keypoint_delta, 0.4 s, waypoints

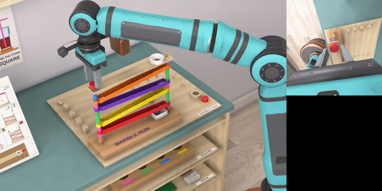R -196 896 1230, -1 100 0, -60 0 80, 43. Camera 1209, -3 62 79, 100 4 0

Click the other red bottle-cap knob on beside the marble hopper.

R568484545496500496505501503
